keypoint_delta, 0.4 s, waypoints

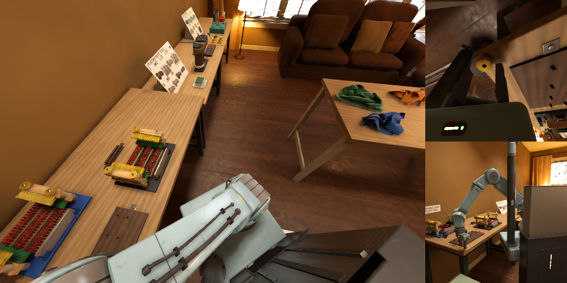R -309 628 -193, 0 100 0, -90 0 43, 44. Camera 1463, 0 81 59, 100 0 0

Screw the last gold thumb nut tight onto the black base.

R506518497
